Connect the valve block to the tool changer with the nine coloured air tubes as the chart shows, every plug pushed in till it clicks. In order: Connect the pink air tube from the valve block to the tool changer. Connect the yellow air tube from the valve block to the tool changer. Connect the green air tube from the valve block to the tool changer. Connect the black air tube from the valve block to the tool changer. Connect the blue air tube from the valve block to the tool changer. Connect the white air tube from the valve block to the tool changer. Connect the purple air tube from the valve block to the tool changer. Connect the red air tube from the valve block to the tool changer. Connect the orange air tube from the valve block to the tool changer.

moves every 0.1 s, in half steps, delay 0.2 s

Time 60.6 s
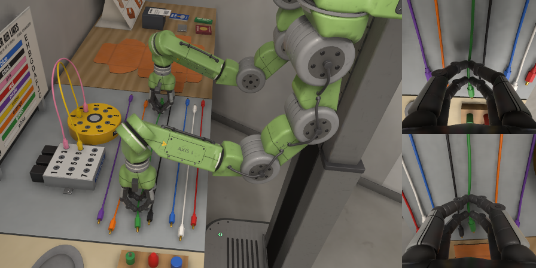C540 R478700523497600495401498513000t518495647i518505648m482507648r482492648e554656516 L470700412497600506600503498000t518504647i518493648m482493648r482507648e547657415

R488456499479526515500 L492458503527484514500
R482460495479526515500 L488460507527484514500
R473464492479526517500 L483464511529484514500
R471470488479526519500 L481470515529484514500
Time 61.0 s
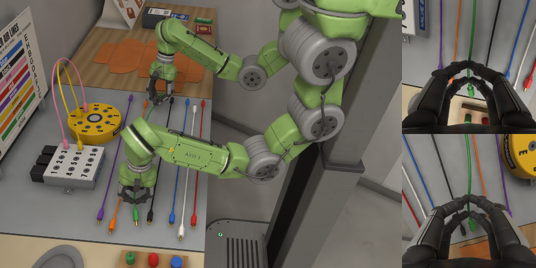C540 R474691522484597482406490532000t518495647i518505648m482507648r482492648e556655517 L468691413485596524599513510000t518504647i518493648m482492648r482507648e549656413

R467476482479524519500 L479474519529486514500
R465480480479524519500 L479474523529486514500
R463482478477524521500 L480476525529484514500
R461482478477524521500 L480480525527484514500
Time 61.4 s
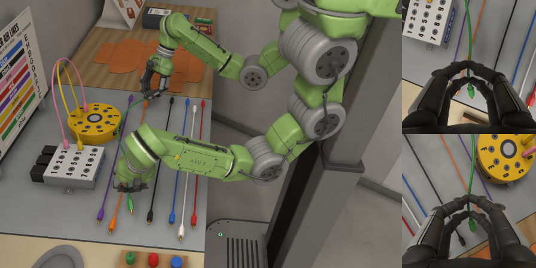C540 R467685518467590472415485551000t518495647i518505648m482507648r482492648e557656517 L463685417472587541595519524000t518504647i518493648m482492648r482508648e550656412

R461484478477522521500 L478482527527484514500
R458484477477520523500 L478482527529484516500
R458488475477520523500 L478484527529484516500
R456486475477520523500 L478484529529486514500
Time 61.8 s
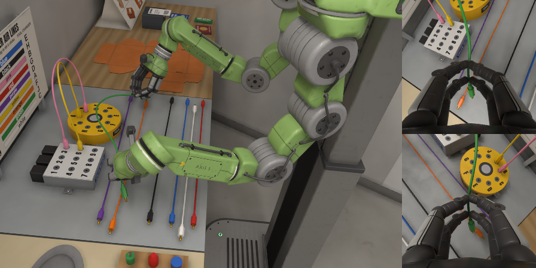C540 R457682513449578465428483567000t518495647i518505648m482507648r482492648e560658517 L457681423458573554589522540000t518504647i518493648m482492648r482508648e553658413

R456484475478518525500 L478484529527486514500
R454486473476516526500 L476486530527484516500
R454486473476514526500 L476488530529484516500
R452486473474514526500 L476490530529484514500
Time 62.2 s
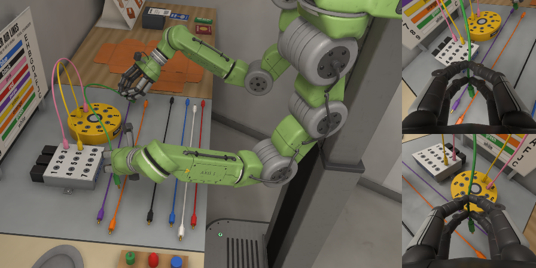C540 R446678508432562461440484579000t518495647i518505648m482507648r482492648e562659516 L451677430445557562582521553000t518504647i518493648m482493648r482508648e557659414

R450488471474512526500 L474492530529484514500
R448492469474510526500 L474494530529484516500
R446494469472508526500 L474496530529484516500
R446498469471508524500 L472498530527484514500
